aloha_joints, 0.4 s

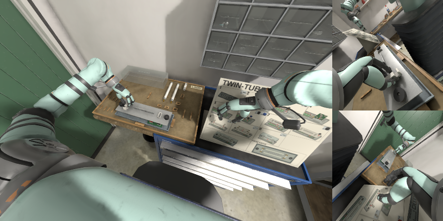R joints 98 76 -96 125 130 -44 -19, 359 -125 1145, 0 0 -100, 10 100 0, 32, tips 12 17 104, 20 62 105, 5 62 105. L joints 21 65 -12 97 142 -111 -29, 368 339 1049, -12 -3 -99, -1 100 -3, 9, tips 13 -28 104, 21 -49 105, 3 -49 105. Torso joints 375. Base. Head 18 52. Camera 75 24 1498, 57 19 -80, 31 -95 -1
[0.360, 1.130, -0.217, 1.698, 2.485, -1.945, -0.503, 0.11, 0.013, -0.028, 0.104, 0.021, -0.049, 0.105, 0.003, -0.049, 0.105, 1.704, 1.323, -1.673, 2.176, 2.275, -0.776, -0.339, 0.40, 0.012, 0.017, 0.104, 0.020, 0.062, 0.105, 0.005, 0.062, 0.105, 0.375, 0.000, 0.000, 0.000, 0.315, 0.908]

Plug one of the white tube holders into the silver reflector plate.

[0.361, 1.128, -0.219, 1.696, 2.482, -1.946, -0.505, 0.18, 0.013, -0.025, 0.105, 0.021, -0.053, 0.105, 0.002, -0.053, 0.105, 1.702, 1.322, -1.673, 2.174, 2.276, -0.776, -0.341, 0.41, 0.013, 0.017, 0.104, 0.020, 0.062, 0.105, 0.005, 0.061, 0.105, 0.375, 0.000, 0.000, 0.000, 0.314, 0.908]
